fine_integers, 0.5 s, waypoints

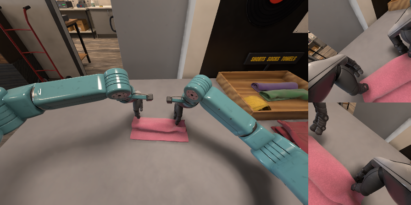R 543 -106 841, -29 11 -95, 96 -2 -29, 5, tips 16 28 125, 21 48 125, 2 49 125. L 545 66 892, -11 -9 -99, -99 2 11, 32, tips 15 -24 124, 21 -70 126, 4 -70 125. Base. Head 0 43. Camera 185 0 1285, 73 0 -68, 0 -100 0
54297,-10581,84115,-20514,-19811,1969,526,1649,2840,12485,2140,4782,12486,162,4950,12550,54471,6641,89239,21041,-21311,-194,3167,1488,-2352,12430,2118,-7014,12561,401,-7023,12532,0,0,0,2,7489

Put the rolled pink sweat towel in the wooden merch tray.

54274,-10646,83956,-20538,-19818,1975,0,1934,6605,10885,1823,2657,11332,543,3814,11872,55258,6631,89133,20880,-21113,-558,3200,1502,-2328,12433,2114,-7071,12561,404,-7078,12532,-1,-30,0,-28,7489
